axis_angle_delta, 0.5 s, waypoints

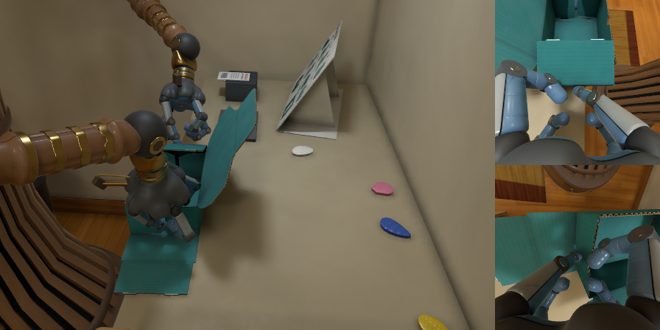R 458 -257 43, 2 31 -95, 72 65 23, 15, tips 0 -1 179, 34 0 132, 0 34 132, -34 0 132. L 461 45 74, -3 -69 -72, -73 -48 49, 15, tips 0 0 179, 34 0 132, 0 -34 132, -34 0 132. Base. Camera 602 -1043 689, 4 85 -53, 100 -2 3

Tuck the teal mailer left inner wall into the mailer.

right position: 0.0 -0.1 -1.1; rotation: -0.68 0.71 -0.18 1.1; gripper: 2.0; thumb: 0.0 0.0 0.0; index: 0.4 -0.3 0.6; middle: -0.5 0.5 0.9; ring: 0.0 0.0 0.0
left position: -0.2 -3.7 1.9; rotation: -1.00 0.05 0.02 11.1; gripper: 1.5; thumb: 0.0 0.1 0.0; index: 0.0 0.0 0.0; middle: 0.0 0.0 0.0; ring: 0.0 0.0 0.0
base: 0.0 0.0 0.0
